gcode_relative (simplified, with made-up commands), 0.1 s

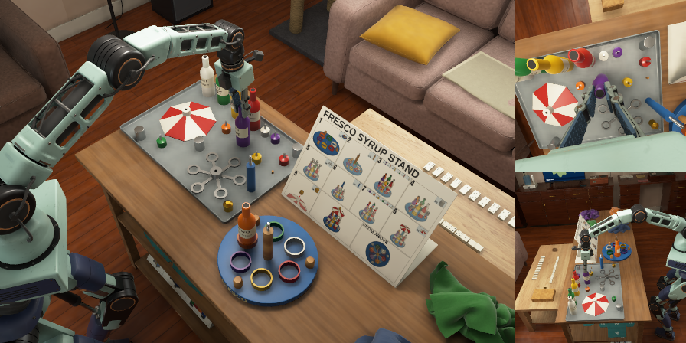R 615 394 154, 12 7 -99, 53 -85 0, 20. Base. Camera 376 -715 1184, 16 63 -76, 97 -26 -1

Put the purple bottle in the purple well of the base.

G91 G1 X-2.2 Y-2.5 Z11.4 A0.0 B0.0 C0.0 S0.0
